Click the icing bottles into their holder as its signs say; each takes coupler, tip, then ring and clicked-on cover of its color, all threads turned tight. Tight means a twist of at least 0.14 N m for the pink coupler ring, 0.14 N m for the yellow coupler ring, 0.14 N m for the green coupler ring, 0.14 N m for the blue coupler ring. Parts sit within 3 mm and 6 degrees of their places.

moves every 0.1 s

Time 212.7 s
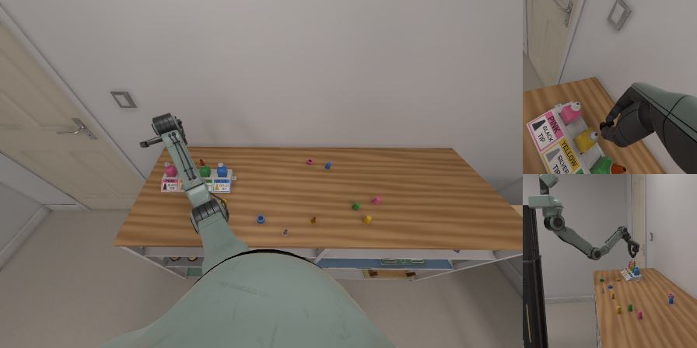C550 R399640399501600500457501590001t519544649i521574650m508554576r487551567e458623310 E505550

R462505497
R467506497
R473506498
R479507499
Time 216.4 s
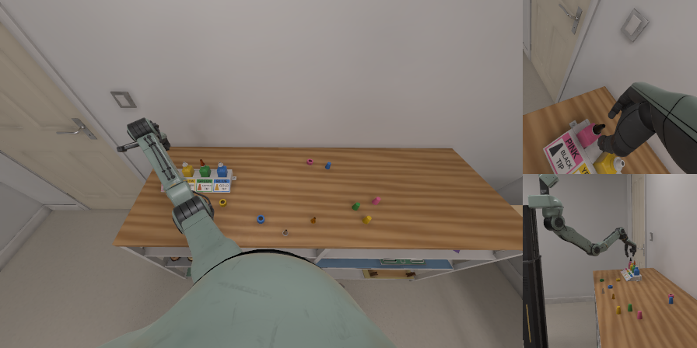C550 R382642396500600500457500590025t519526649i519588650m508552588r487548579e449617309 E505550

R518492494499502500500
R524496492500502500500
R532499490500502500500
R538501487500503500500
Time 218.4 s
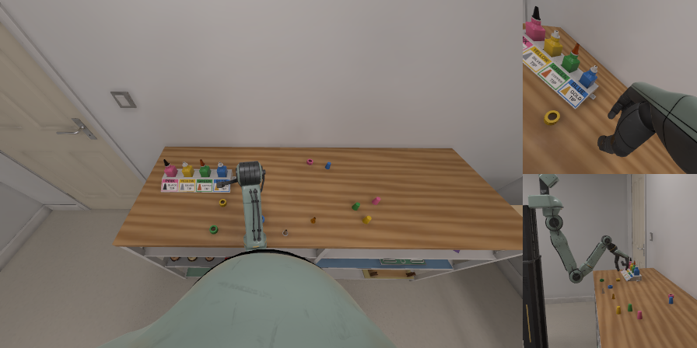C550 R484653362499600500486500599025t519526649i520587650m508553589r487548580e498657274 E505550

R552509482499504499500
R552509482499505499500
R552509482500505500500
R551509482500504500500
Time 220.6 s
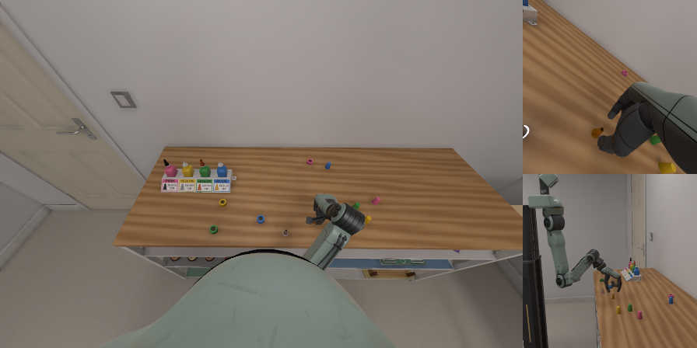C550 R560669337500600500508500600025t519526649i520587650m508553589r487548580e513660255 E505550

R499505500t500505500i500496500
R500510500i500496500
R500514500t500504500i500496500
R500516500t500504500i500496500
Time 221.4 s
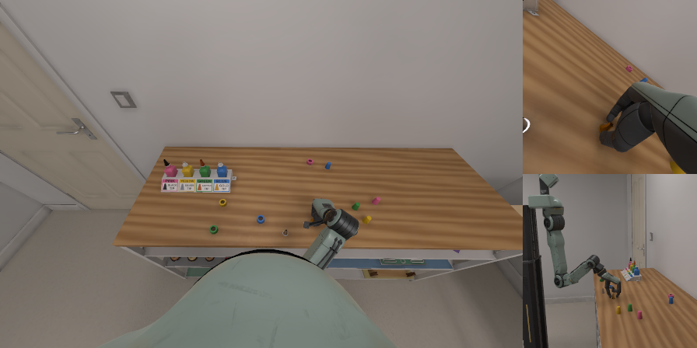C550 R559678337500600500508500600010t520536649i521578650m508553589r487548580e510661251 E505550

Rt500504500i501496500
Rt500504500i500496500
Rt500504500i500496500
Rt500504500i500496500
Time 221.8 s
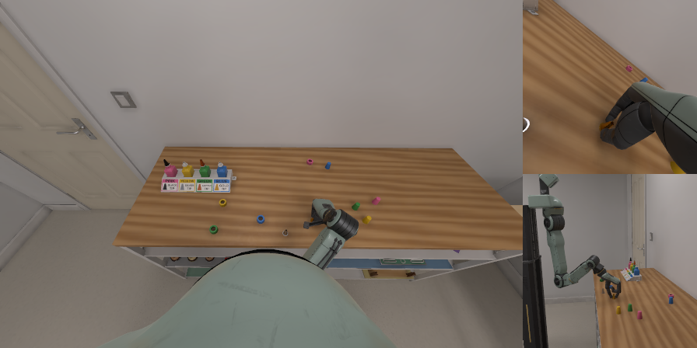C550 R559679337500600500508500600004t520540649i521574650m508553589r487548580e510661251 E505550

Rt500502499i500498499
Rt501505498i501495498m500500499r500500498
Rt501509497i501491497m500500496r500500496
R500499500t501510497
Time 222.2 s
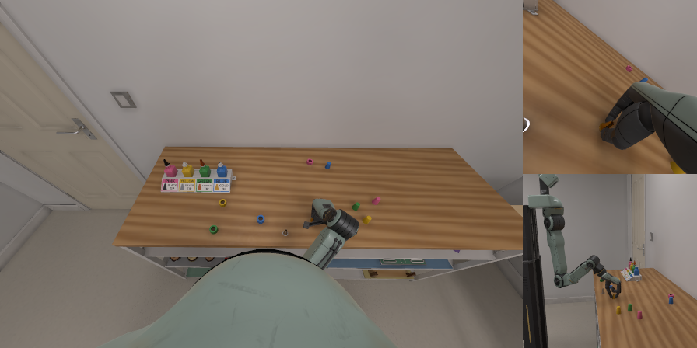C550 R559679337500600500508500600002t520541648i521572650m508553587r487548578e510661251 E505550

R500496500m500500496r500500496
R499492500m500500496r500500497
R494488503m500500496r500500497
R488485507m500500496r500501497
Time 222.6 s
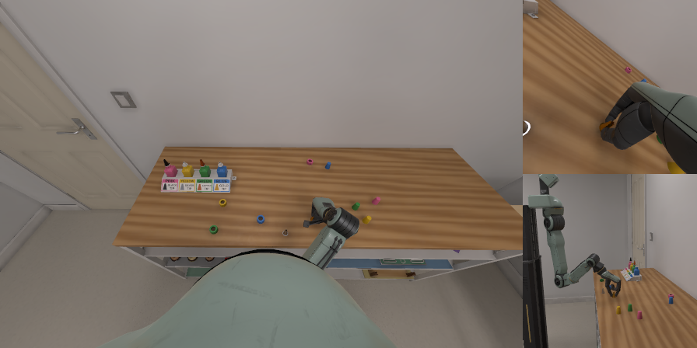C550 R558675338500600500508500600002t519542648i521572650m508553582r487548573e510661252 E505550

R480485511499499500500
R472485516m500500497r500501497
R465484520500498501500m500500497r500501497
R459484523
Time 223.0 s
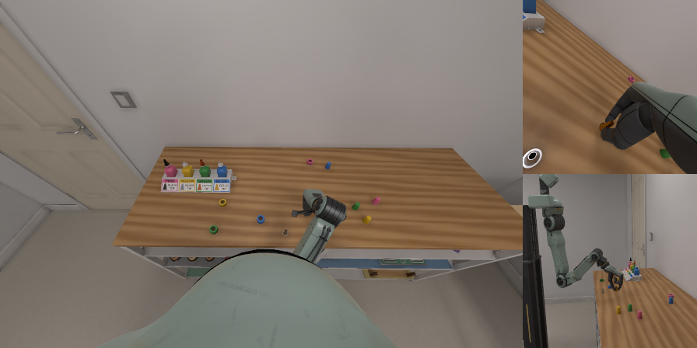C550 R546668344500600500506500600002t519542648i521572650m509553578r487550569e510661256 E505550

R457485524500498500500m500501498r500501498
R456484525500498500500
R456484525501497501500
R456484525
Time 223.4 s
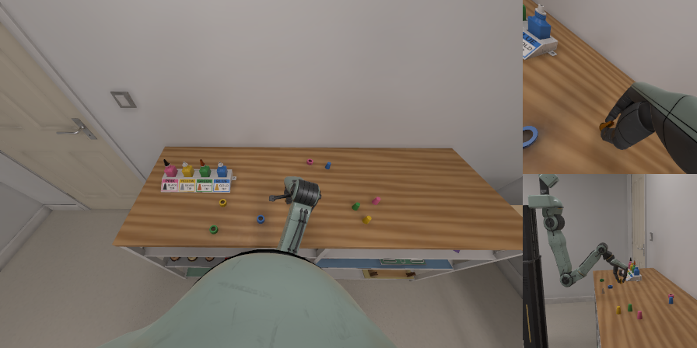C550 R527662355500600500503500600002t519542648i521572650m509554576r487551568e509660263 E505550

R456484525500498501500
R456485524500498500500
R456485525501498500500
R456485525500497501500
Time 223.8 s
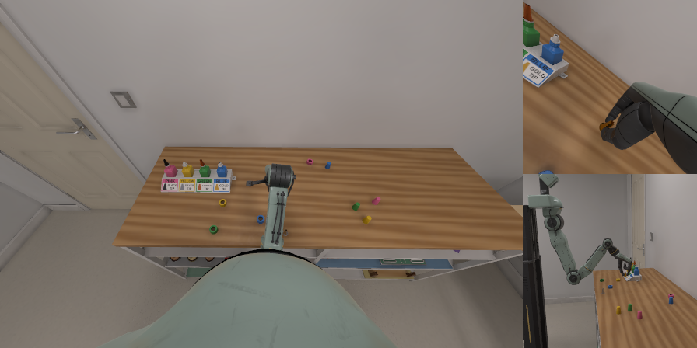C550 R507655365501600500501500600002t519542648i521572650m509554576r487551567e505657274 E505550

R456485525
R456486525501498501500
R456487524501498501500
R457487524501498500500
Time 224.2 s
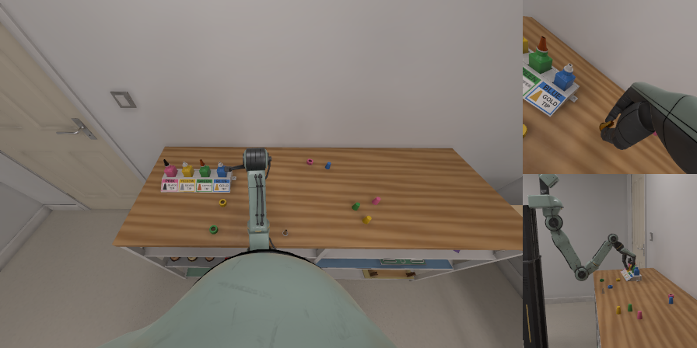C550 R487649376500600499497501600002t519542648i521572650m509554576r487551567e498652286 E505550

R457487524500498500500
R456489525500498501500
R456491525501498501500
R457493524501497500500
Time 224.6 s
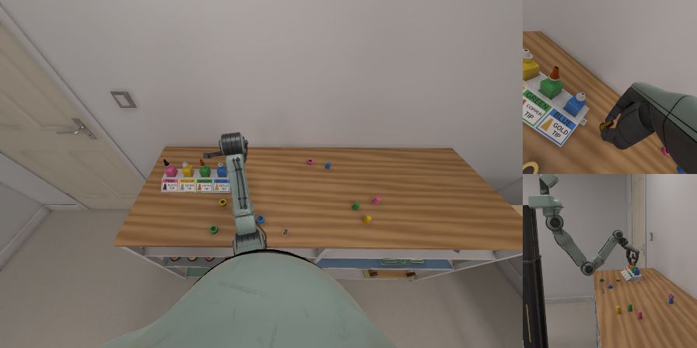C550 R467644387500600499494501600002t519542648i521572650m509554576r487551567e489645297 E505550

R459495523
R463497521501498501500
R471501517
R479505512
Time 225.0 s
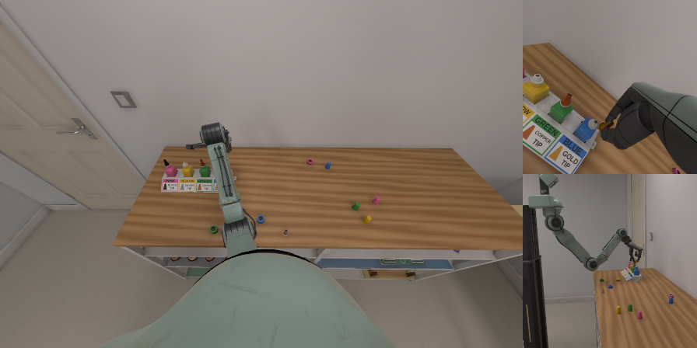C550 R451643396500600499491501600002t519542648i521572650m509554576r487551567e481639304 E505550

R488506507
R494506503501499500500
R498504501
hold
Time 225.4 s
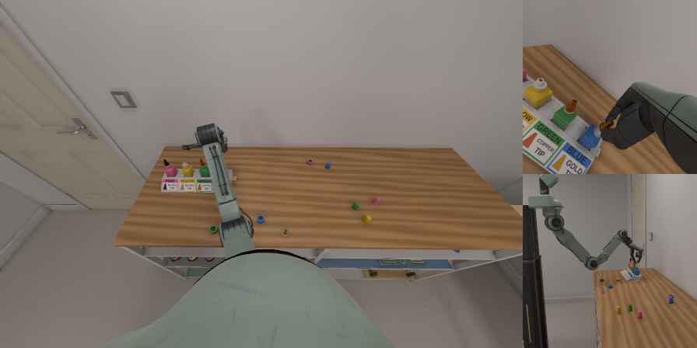C550 R447645398500600500491500600002t519542648i521572650m509554576r487551567e479638304 E505550

hold
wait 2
R501501500
R501503500
R501505499
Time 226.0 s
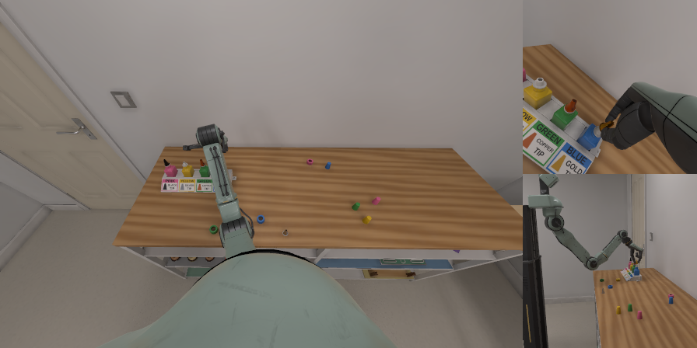C550 R447646398500600500490500600002t519542648i521572650m509554576r487551567e479639303 E505550

R501506499
R500506500
R500506500
R500506500
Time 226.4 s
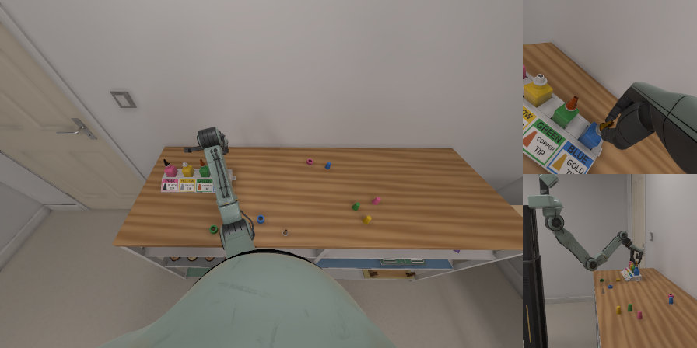C550 R448648398500600500491500600002t519542648i521572650m509554576r487551567e480640302 E505550

R500506500
R500505500
R500505500
hold
